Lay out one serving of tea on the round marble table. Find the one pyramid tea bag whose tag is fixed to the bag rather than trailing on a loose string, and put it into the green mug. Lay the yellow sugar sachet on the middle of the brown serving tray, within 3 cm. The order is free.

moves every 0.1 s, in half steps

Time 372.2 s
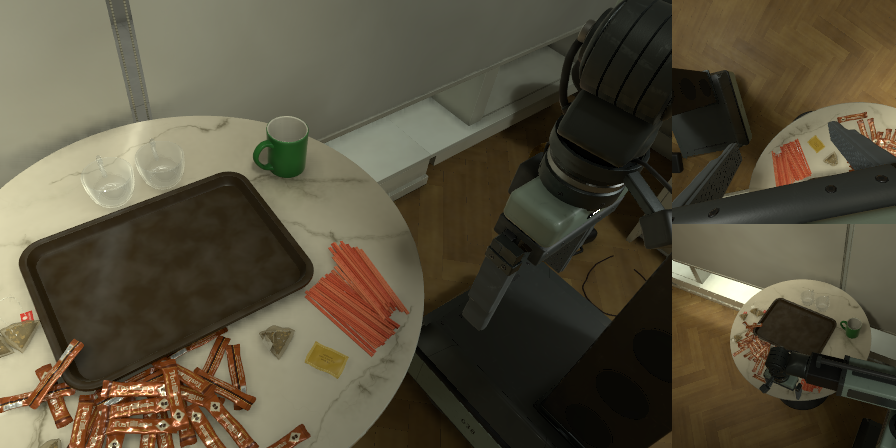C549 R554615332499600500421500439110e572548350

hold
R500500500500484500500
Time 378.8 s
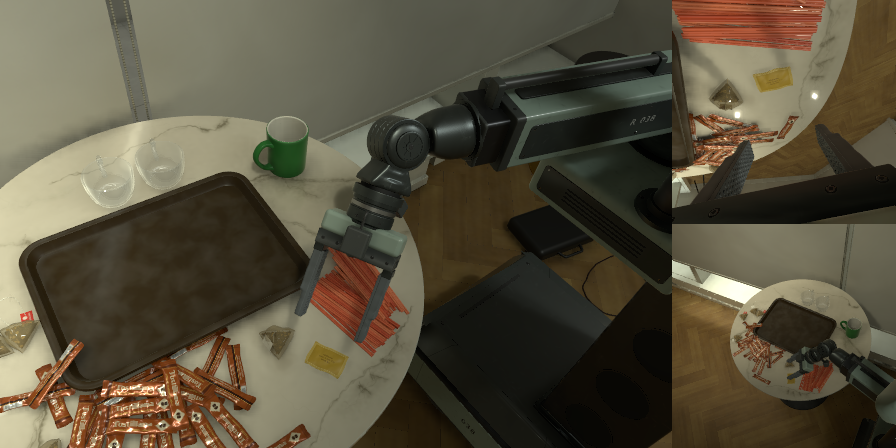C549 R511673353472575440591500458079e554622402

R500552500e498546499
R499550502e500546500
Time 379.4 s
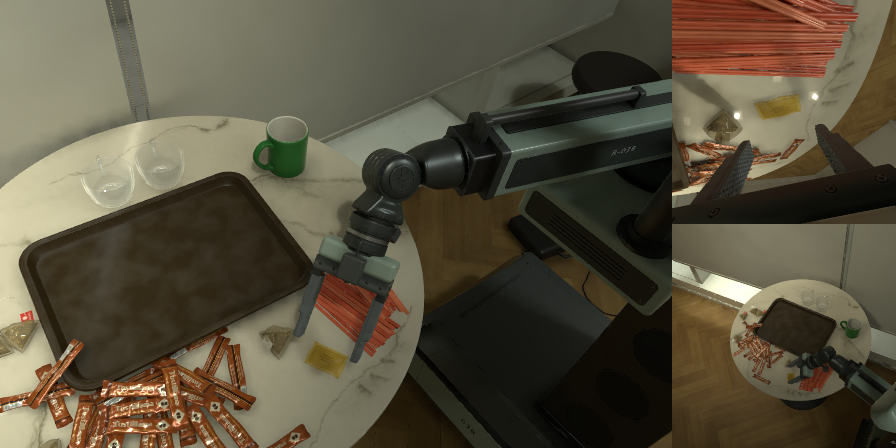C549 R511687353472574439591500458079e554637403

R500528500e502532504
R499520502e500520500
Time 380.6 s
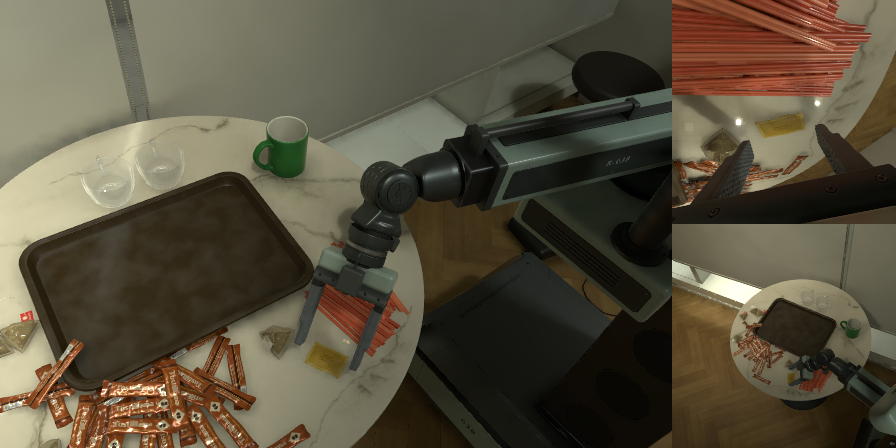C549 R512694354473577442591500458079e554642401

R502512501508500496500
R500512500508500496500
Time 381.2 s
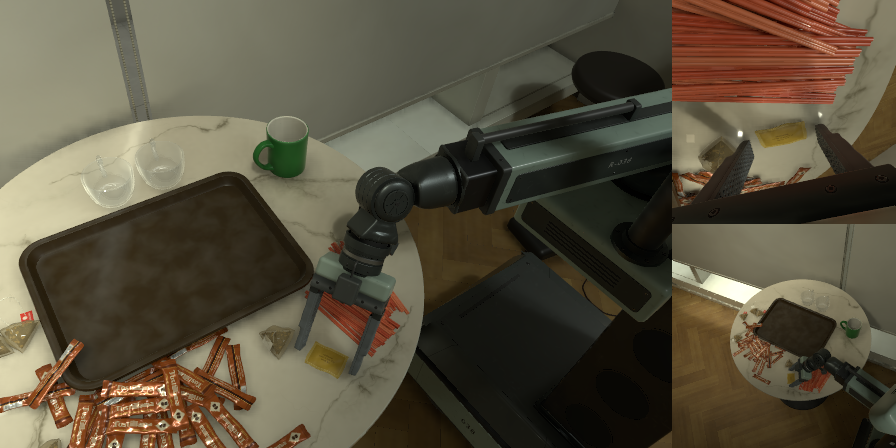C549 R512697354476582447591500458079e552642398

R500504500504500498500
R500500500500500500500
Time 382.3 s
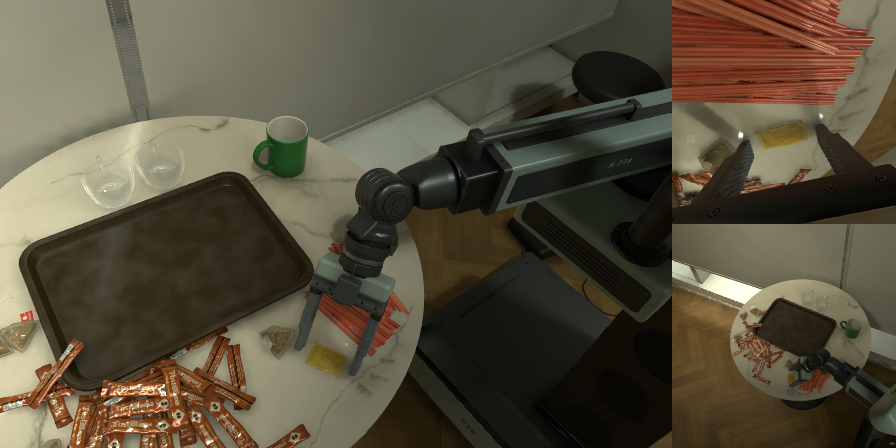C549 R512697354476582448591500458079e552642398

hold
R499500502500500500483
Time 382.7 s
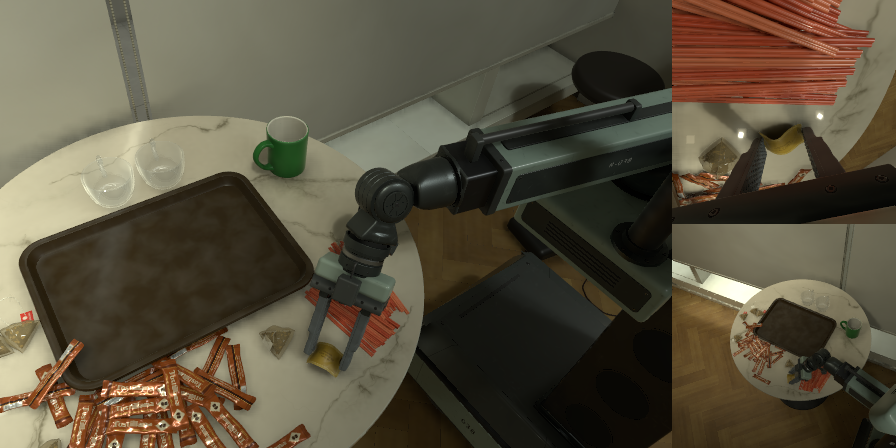C549 R512697354476582448591500458047e552642398

hold
hold
hold
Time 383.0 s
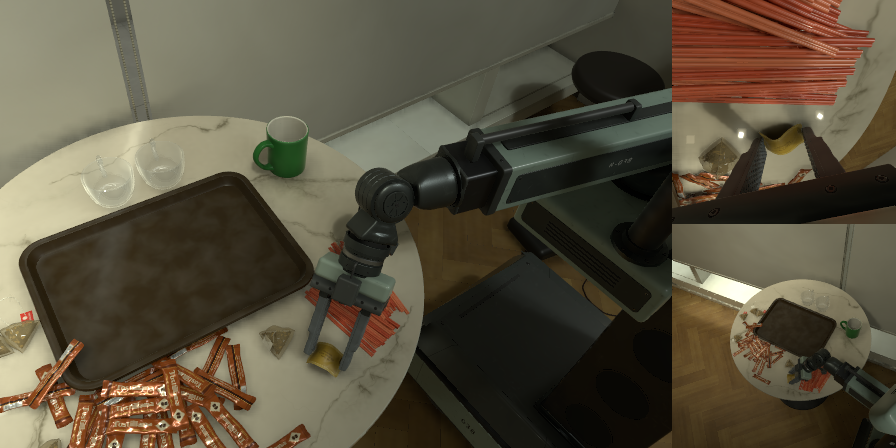C549 R512697354476582448591500458047e552642398

hold
hold
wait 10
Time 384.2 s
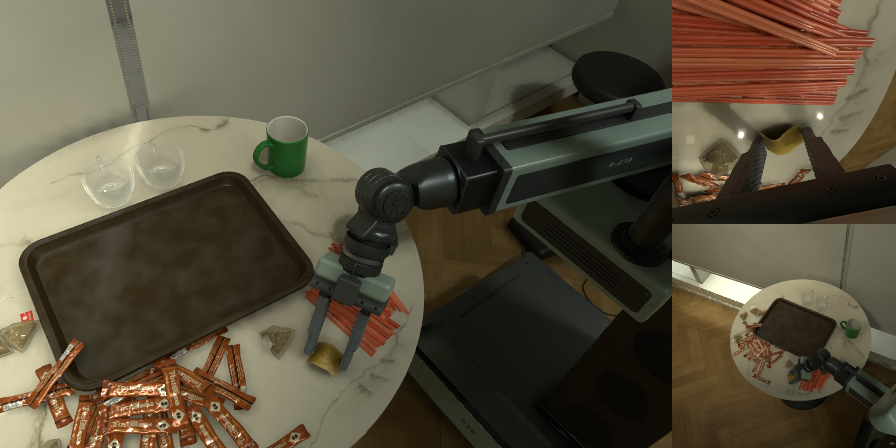C549 R512697354476582448591500458047e552642398

hold
hold
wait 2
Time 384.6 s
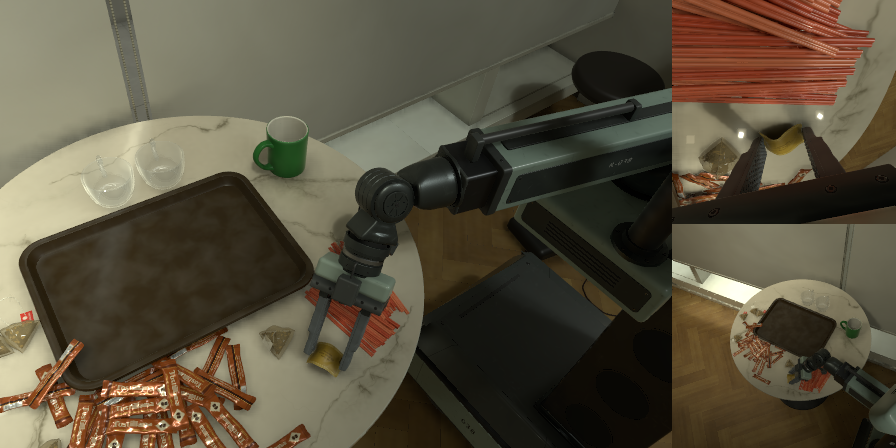C549 R512697354476582448591500458047e552642398

hold
hold
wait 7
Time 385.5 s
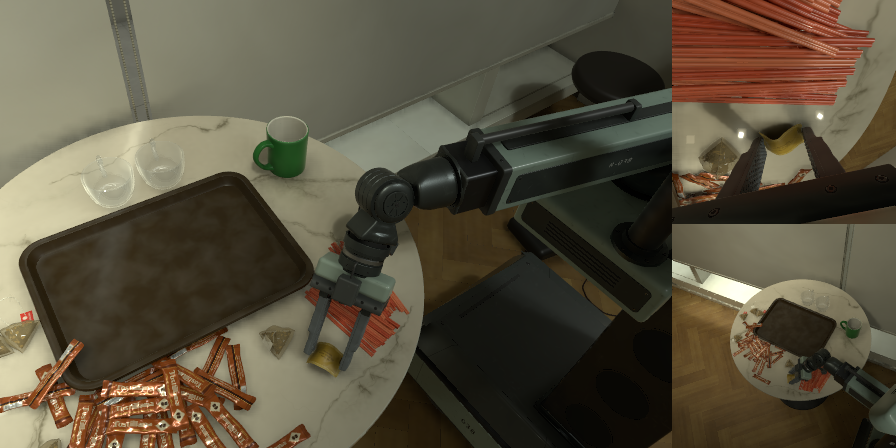C549 R512697354476582448591500458047e552642398

hold
hold
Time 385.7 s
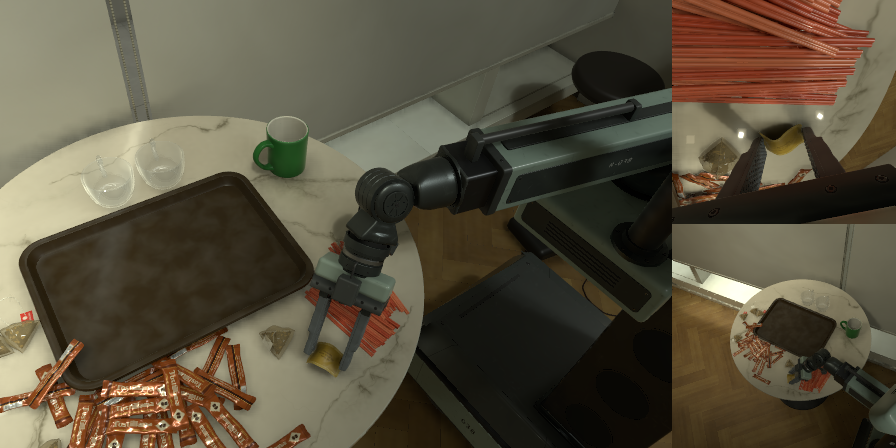C549 R512697354476582448591500458047e552642398

hold
hold
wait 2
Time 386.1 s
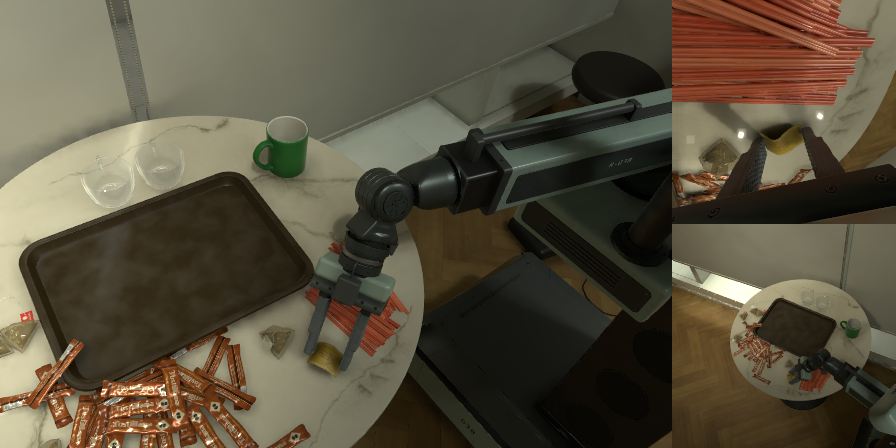C549 R512697354476582448591500458047e552642398

hold
hold
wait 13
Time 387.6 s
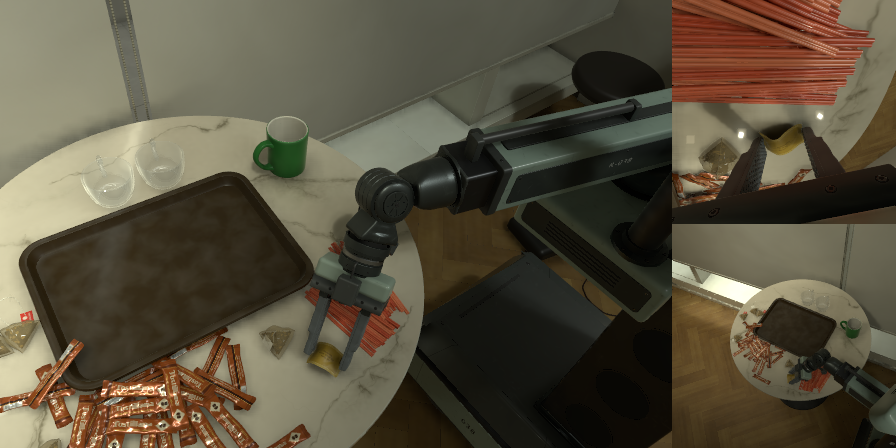C549 R512697354476582448591500458047e552642398

hold
R500498500
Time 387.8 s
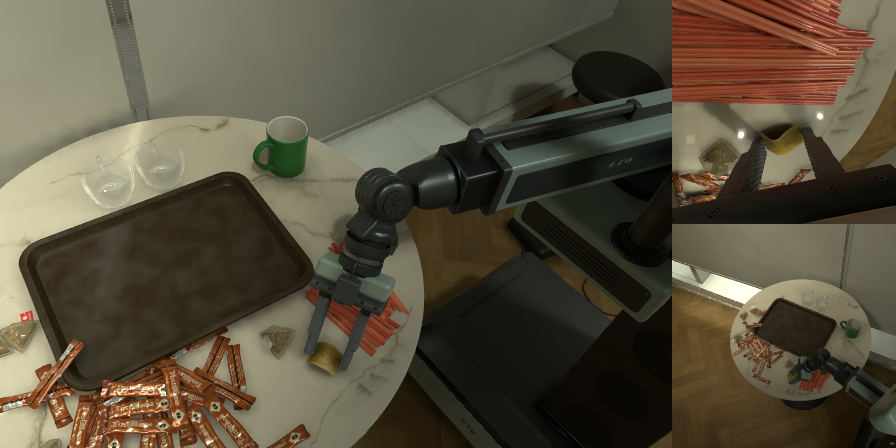C549 R512697354476582448591500458047e552642398

hold
hold
hold
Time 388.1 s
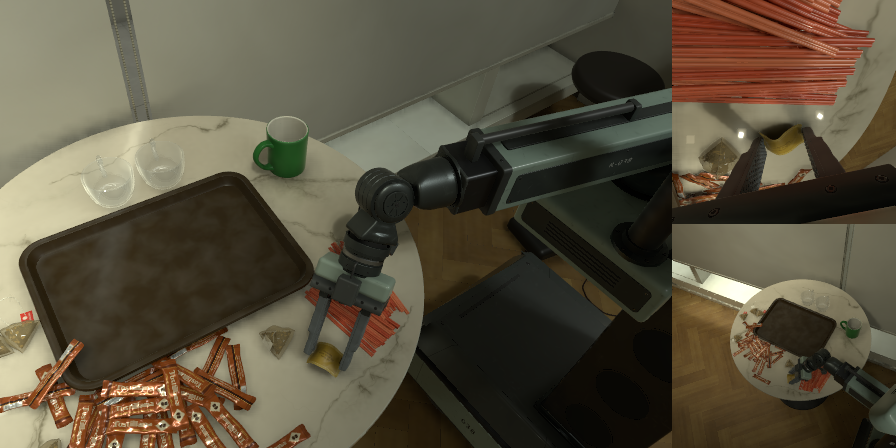C549 R512697354476582448591500458047e552642398

R500490500493500502500
R499482502488500506500
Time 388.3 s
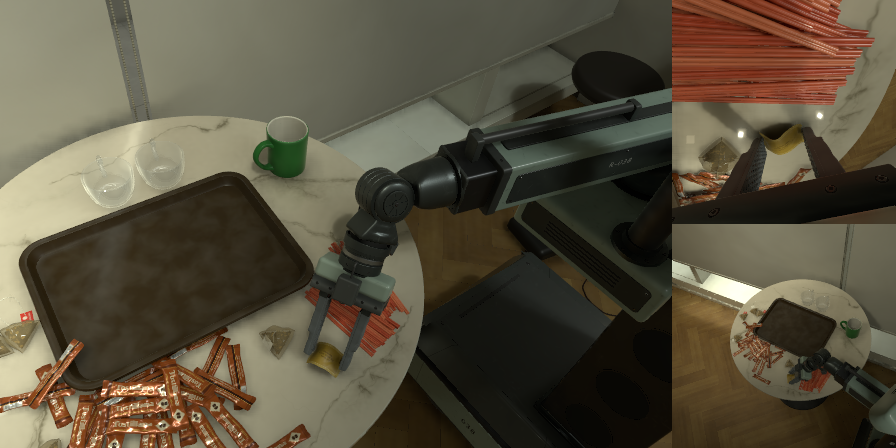C549 R512696354475581447591500458047e552642399

R493470505482502509500
R488462508478502511500
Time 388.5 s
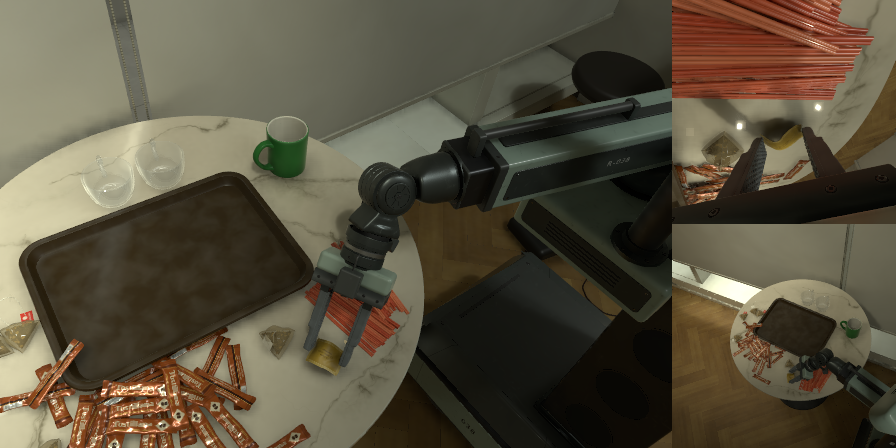C549 R512694354473577442591500458047e553642402

R473458517476504511500
R464458522478506511500
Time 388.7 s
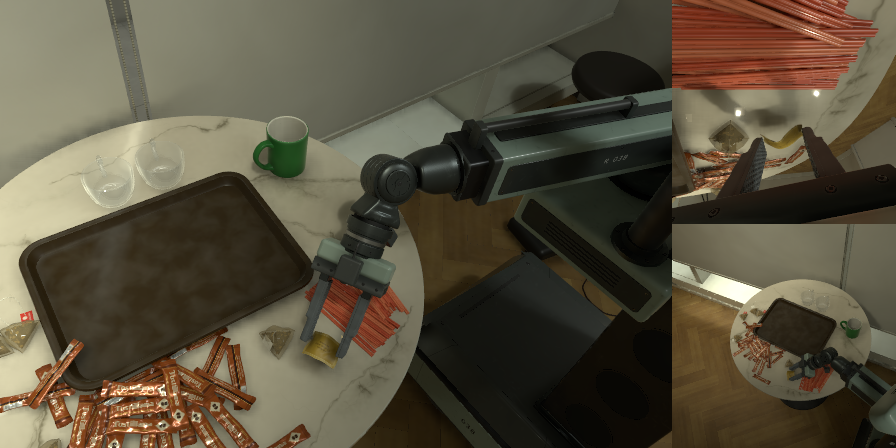C549 R509689356469571436590500457047e554642406

R472472516487504507500
hold
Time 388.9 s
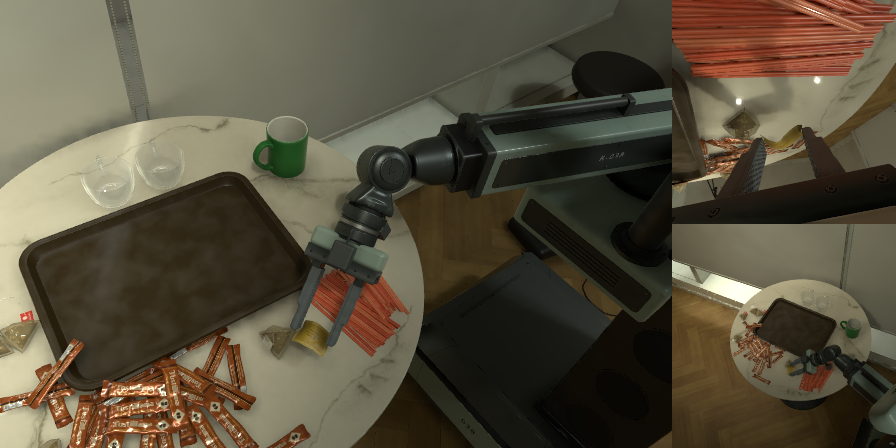C549 R506686358466566433589500455047e553642410

hold
hold
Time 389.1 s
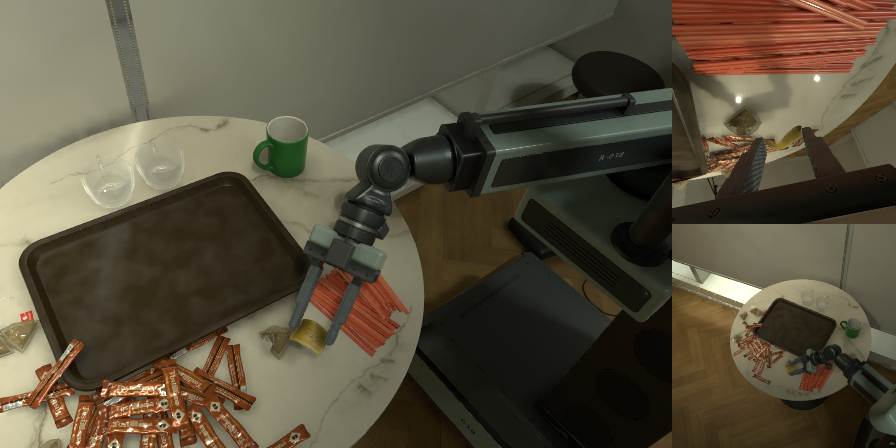C549 R506686358466566433589500455047e553642410

hold
R475492515496506502500
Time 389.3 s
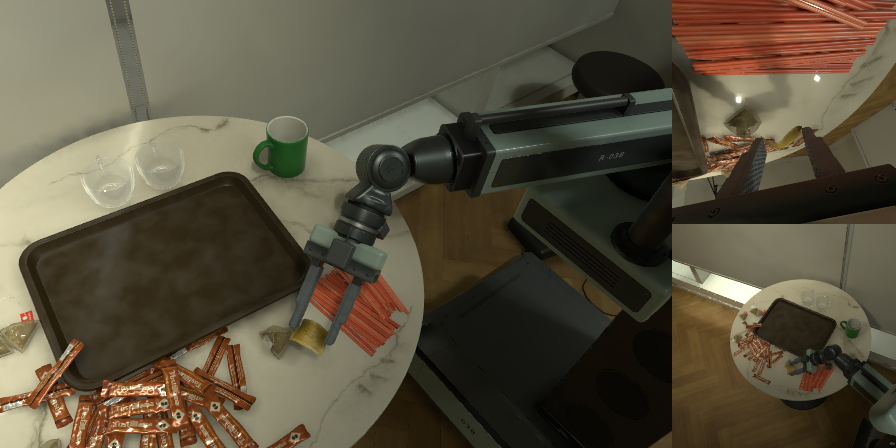C549 R506686358466566433589500455047e553642410

R448488532493510502500
R425490545496512502500
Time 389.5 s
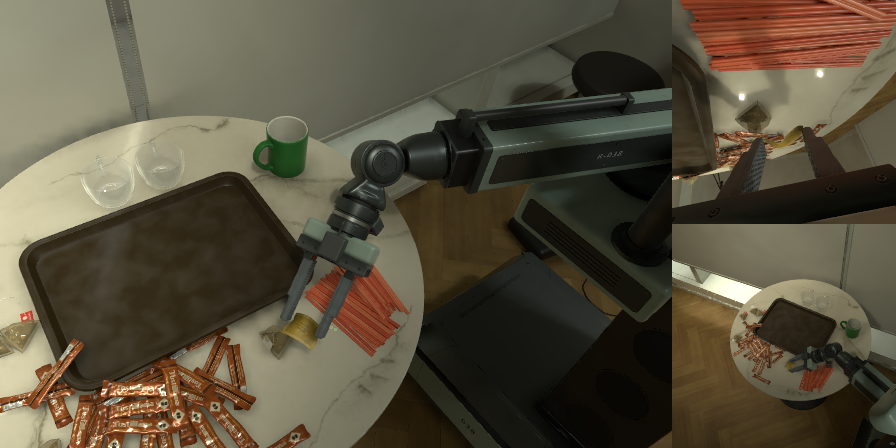C549 R501685361463564432588500452047e550642413

R411494549497514503500
R406498553499516502500
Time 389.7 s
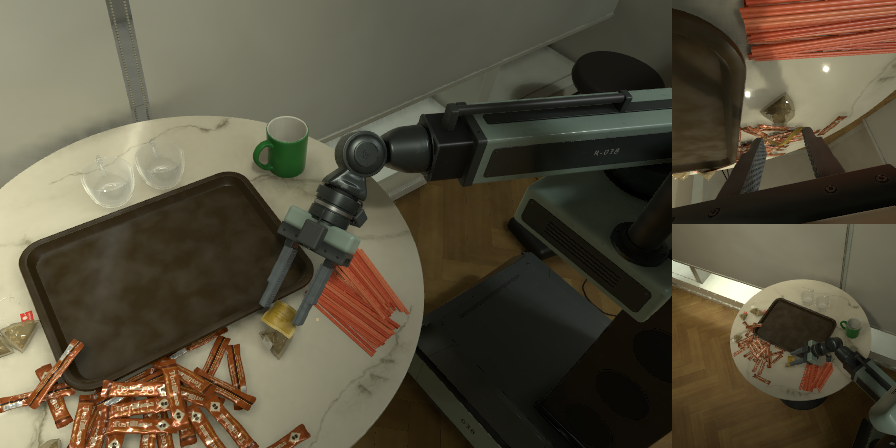C549 R491684366459563434585500448047e543642416

R406500555500518500500
R408500554500518500500
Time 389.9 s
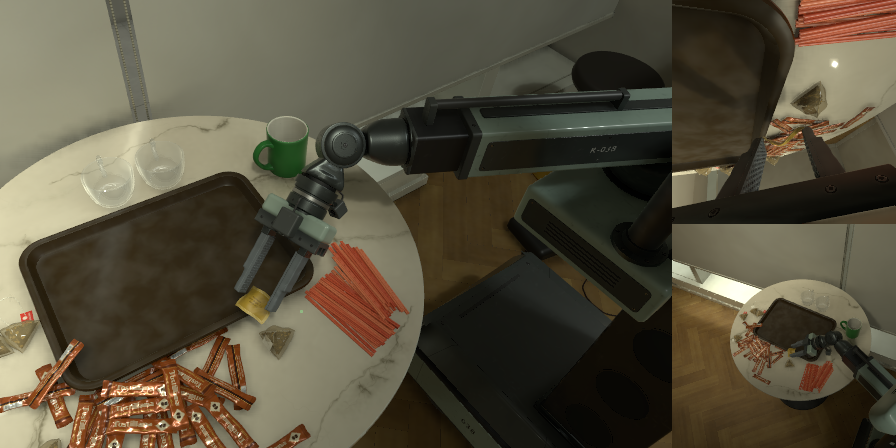C549 R481684372456563436582500443047e536642419

R406500553500518500500
R406500553502516501500
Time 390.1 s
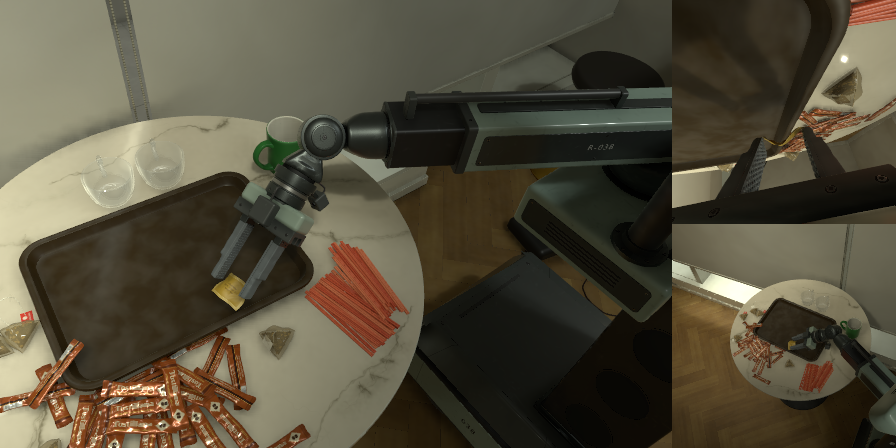C549 R471684377452563439578499438047e528642422

R408502554502516501500
R409510552505516497500
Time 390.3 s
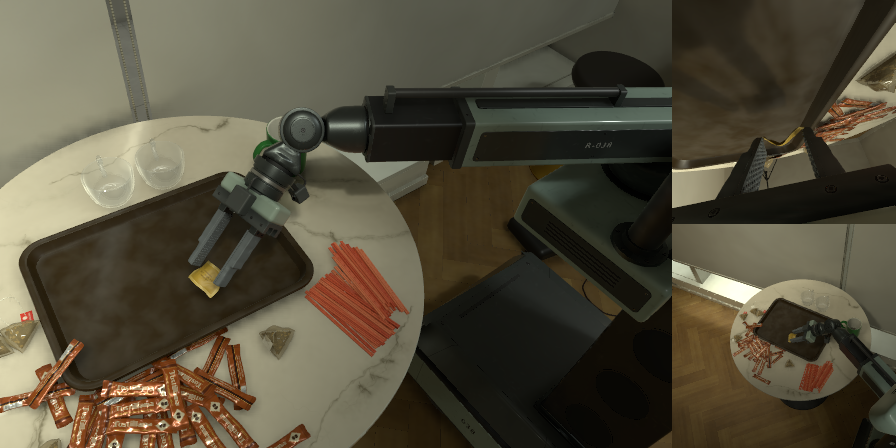C549 R462684383449563442575500434047e521642425

R414520549509516492500
R431534537516514487500
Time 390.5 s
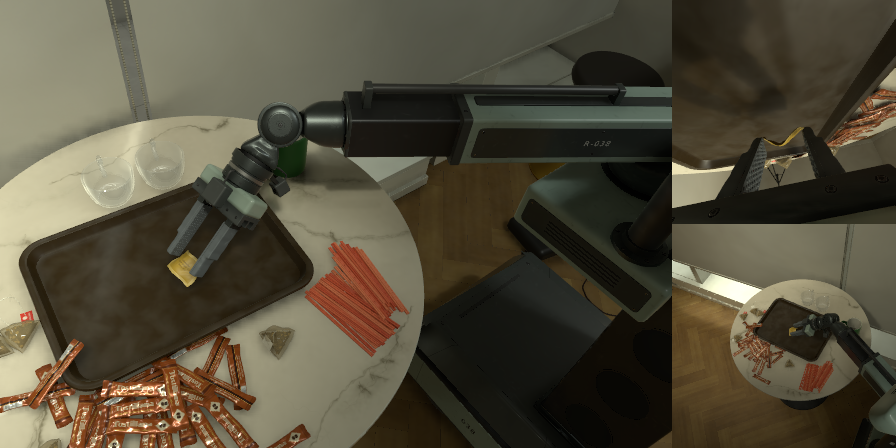C549 R452686388448566446571500430047e512642426

R454540525518510484500
R474538513517506483500
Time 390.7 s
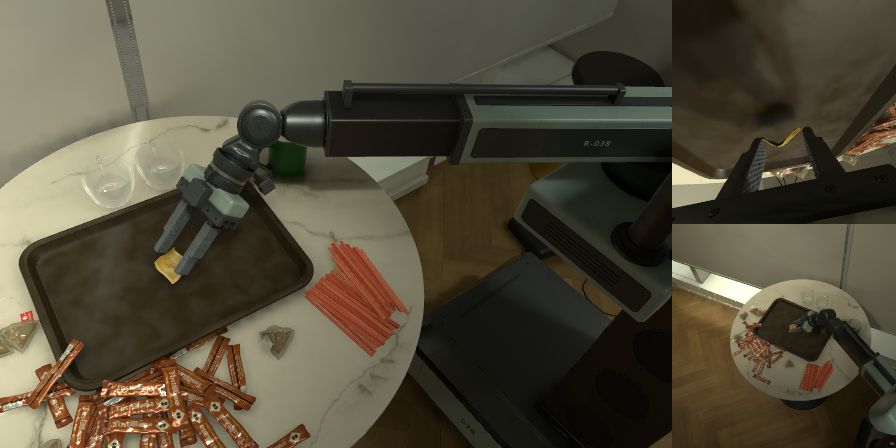C549 R447691391450572453569500427047e505642425

R489530507513502487500
R497518503509500492500
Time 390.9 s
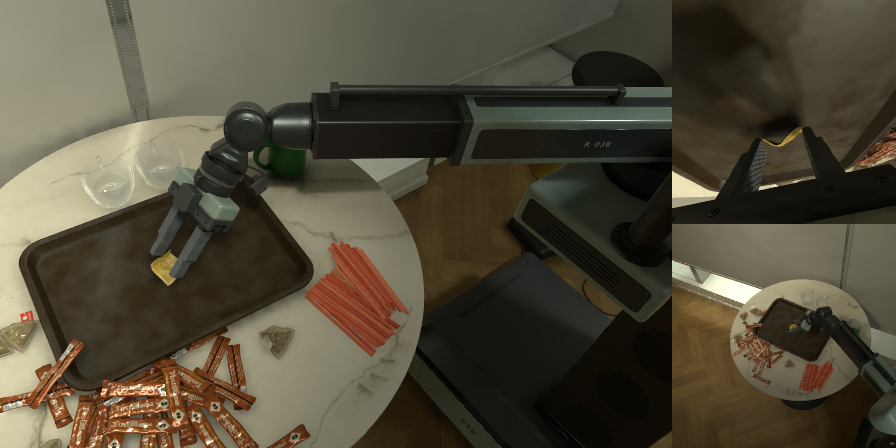C549 R445694392453577457568500427047e502642423

R500510500505500494500
R500504500
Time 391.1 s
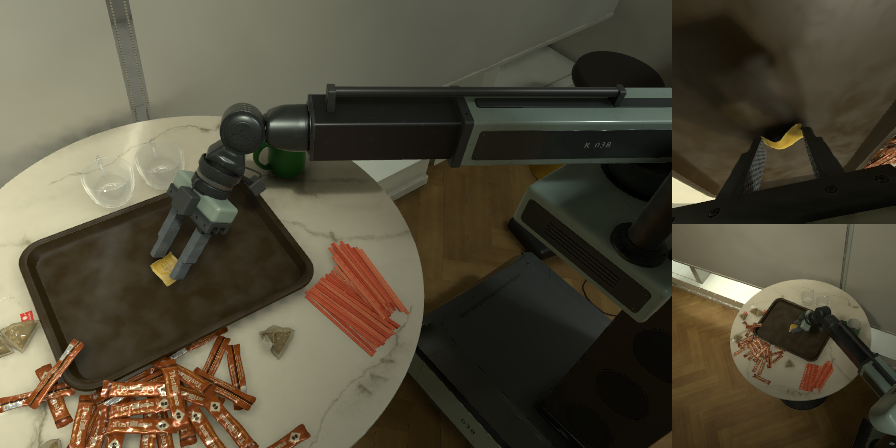C549 R445695392455579458568500427047e500642423

R500502500501500498500
hold
